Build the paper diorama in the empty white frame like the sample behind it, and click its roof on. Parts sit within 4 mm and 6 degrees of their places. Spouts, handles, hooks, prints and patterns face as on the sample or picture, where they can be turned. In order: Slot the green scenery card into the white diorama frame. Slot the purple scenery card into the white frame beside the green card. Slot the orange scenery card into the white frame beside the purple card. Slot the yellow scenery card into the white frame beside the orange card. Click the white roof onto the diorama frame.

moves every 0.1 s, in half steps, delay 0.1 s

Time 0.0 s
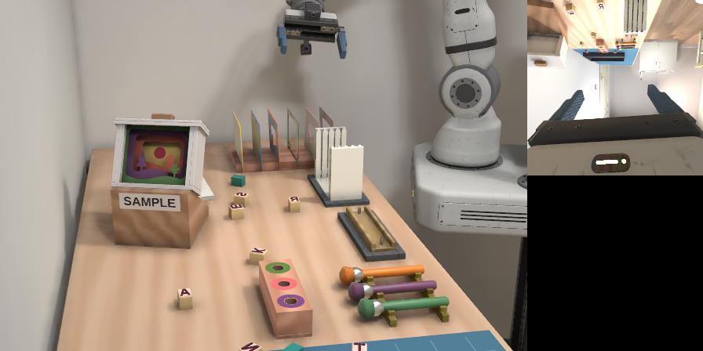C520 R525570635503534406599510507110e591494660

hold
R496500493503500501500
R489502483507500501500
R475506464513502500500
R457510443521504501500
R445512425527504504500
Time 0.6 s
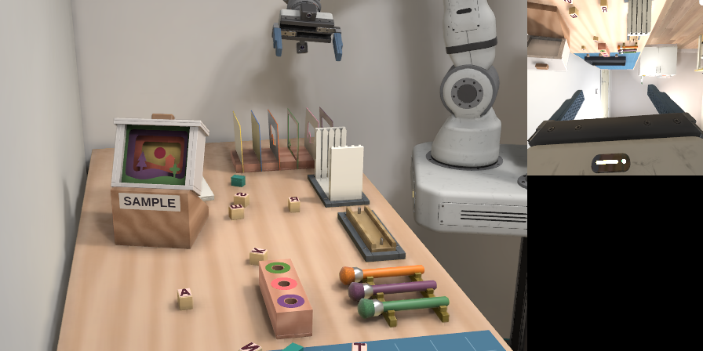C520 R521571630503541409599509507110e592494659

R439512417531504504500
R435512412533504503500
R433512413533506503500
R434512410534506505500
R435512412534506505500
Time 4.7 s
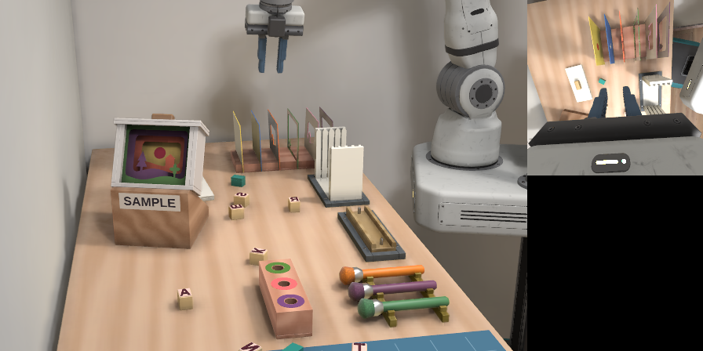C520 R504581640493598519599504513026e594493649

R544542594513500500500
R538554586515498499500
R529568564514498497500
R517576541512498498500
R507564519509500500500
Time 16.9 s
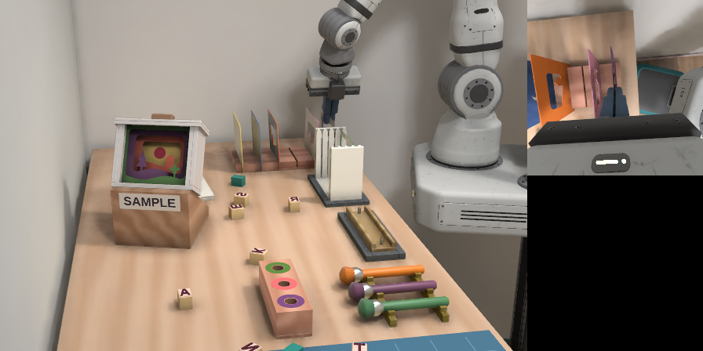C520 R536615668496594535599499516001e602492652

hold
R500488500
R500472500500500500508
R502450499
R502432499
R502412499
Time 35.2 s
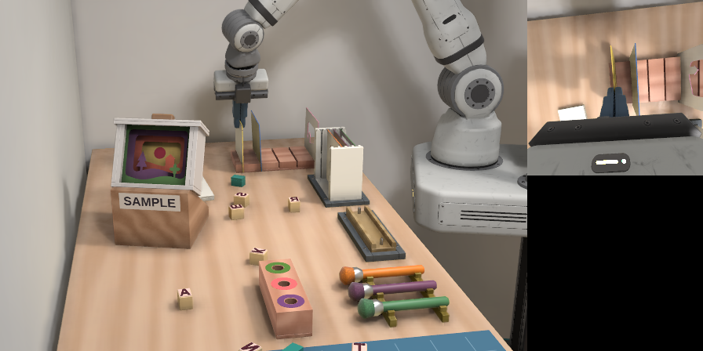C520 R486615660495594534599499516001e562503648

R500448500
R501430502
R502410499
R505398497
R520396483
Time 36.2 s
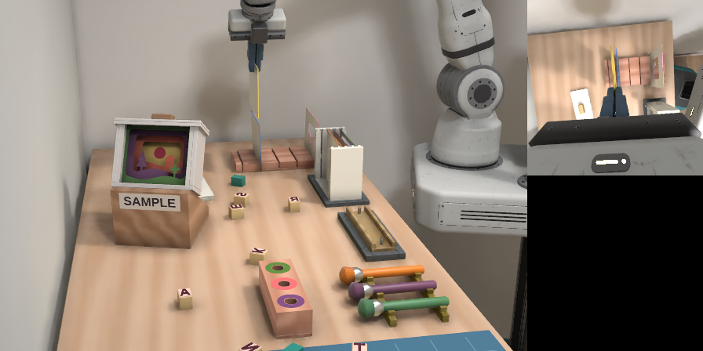C520 R496582650495593536599499516002e585495647

R582502424504500500500
R582502424504500500500
R584500423504502500500
R582502424504502500500
R576506429504500500500
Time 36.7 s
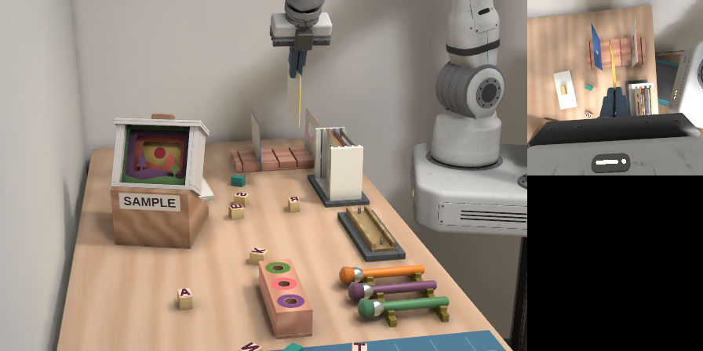C520 R517581630493591541599500516002e597493646

R569510437
R549514455502500499500
R527516473
R510512488
hold
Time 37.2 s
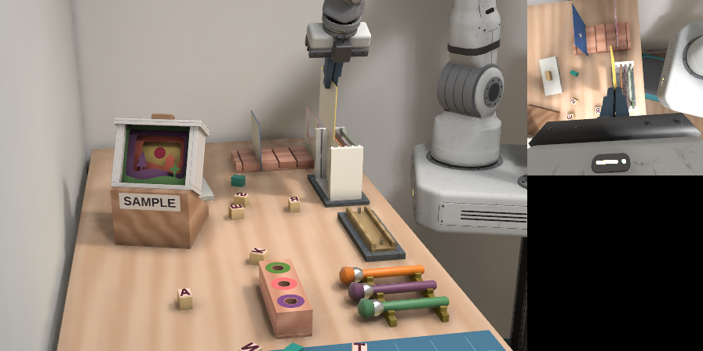C520 R531583616493589544599500517002e600492645

hold
hold
R499506498
R498510496
R500512496
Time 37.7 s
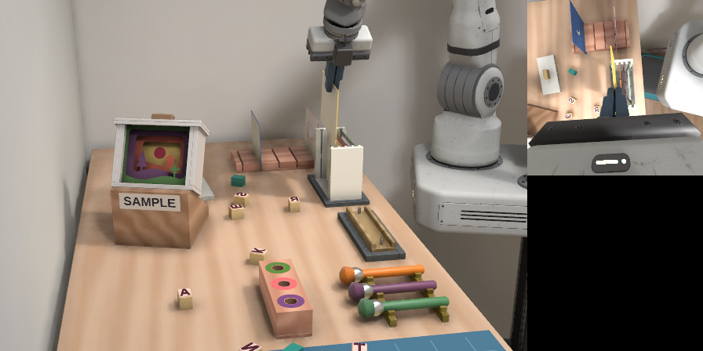C520 R532585615493590544599500516002e600493645

R500512496
R502512495
R501510497497500499500
R499510503493500499500
R499512507490500498500
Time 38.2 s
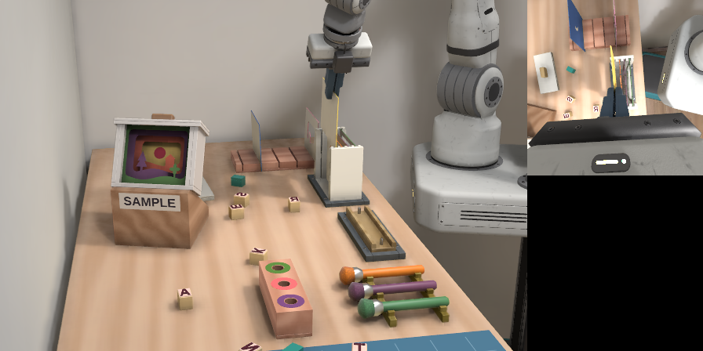C520 R532588614493590543599499516002e599493644

R497522508490500498500
R497528508490500498500
R498520505
hold
hold
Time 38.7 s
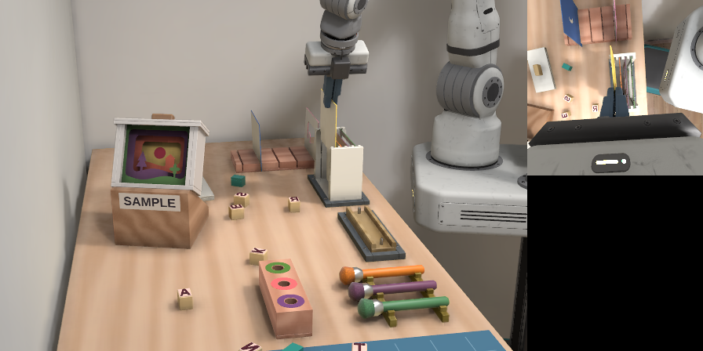C520 R531592616494593536599500516002e599493645

R501520502497500499500
R500542504
R499560503
R500568500
R500568500
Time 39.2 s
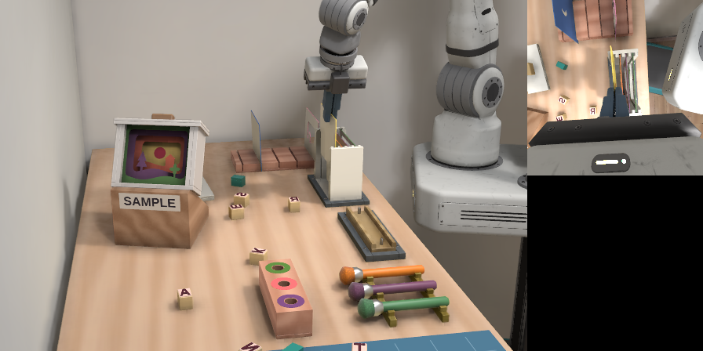C520 R531602617495594535599499516002e596493643

R500560500
R500544500
R500528500498500501510
R500512500498500501506
hold
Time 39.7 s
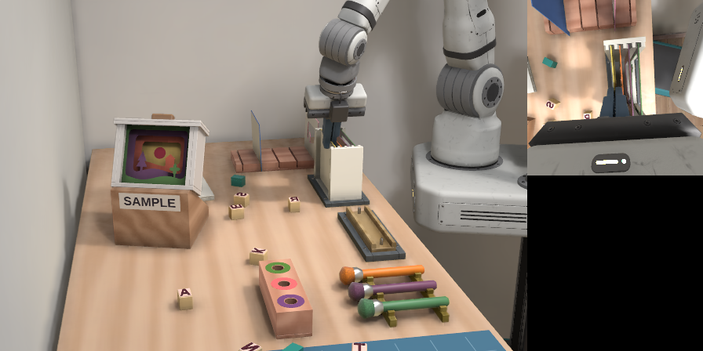C520 R531614617495594535599500516002e589495638

R500500500
hold
hold
hold
hold
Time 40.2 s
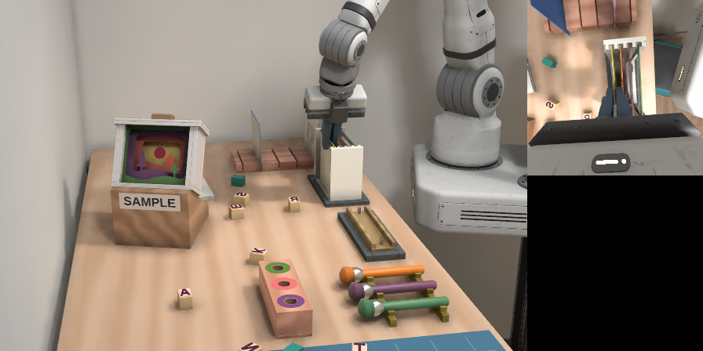C520 R531614617495594534599500516005e589495638

R500486500
R500472500
R498458501500494500500
R496452500499486498500
R483452502499476498500
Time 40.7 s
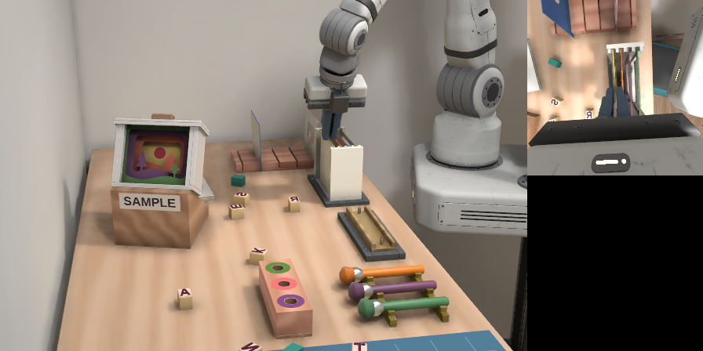C520 R531608617494594534598500519005e592494640

R468460503499466498540
R447474507501462497540
R434488507501460497540
R424498510499460498540
R423502508499460498539
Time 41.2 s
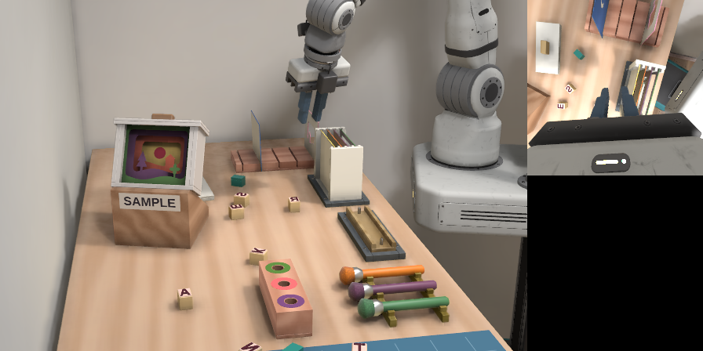C520 R519601618486594530588497548026e594493643

R423502508499462498500
R423502508499460498500
R422502511500460500500
R422502511500460500500
R423502508499460498500
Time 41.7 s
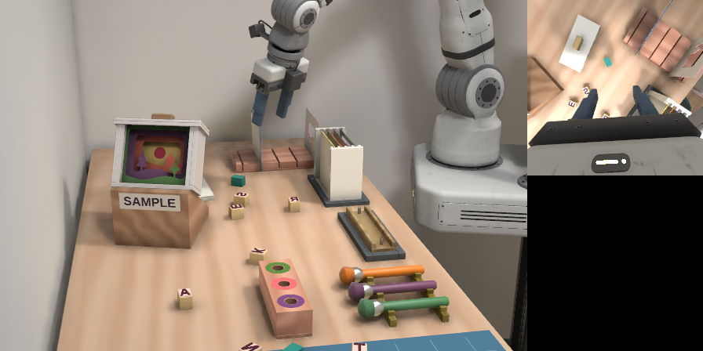C520 R499601621479595523566497575060e585496641

R423502508499460498500
R423500508497462499500
R425502507499462498500
R425502507500460500500
R425506507500460500500
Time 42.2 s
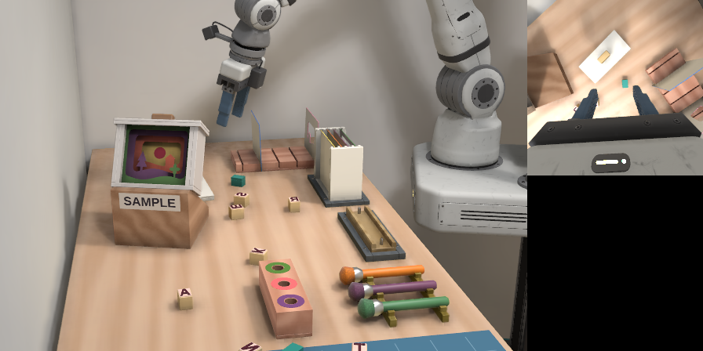C520 R480602623475596513536497593060e573499641

R431510506499460498500
R438518507499460498500
R449526506499460498500
R459534503499460498500
R469544500499460498500
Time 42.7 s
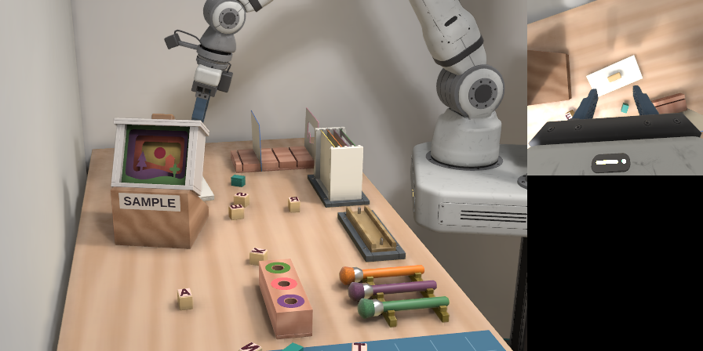C520 R464607625474597502501498600060e560505641

R478552500499462498500
R488560502500468500500
R496562500500478500500
R499552498500488500500
R499538498
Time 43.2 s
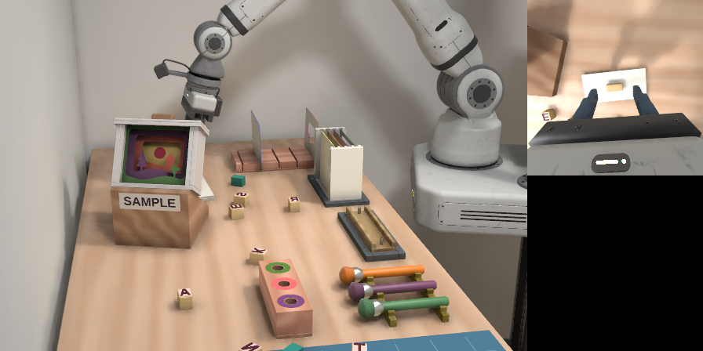C520 R460621625476597495474499596060e551511642

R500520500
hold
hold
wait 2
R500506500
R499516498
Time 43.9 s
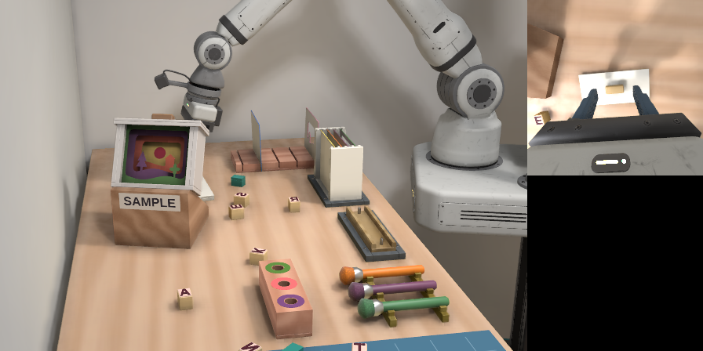C520 R460625625476597495473499596060e548513642

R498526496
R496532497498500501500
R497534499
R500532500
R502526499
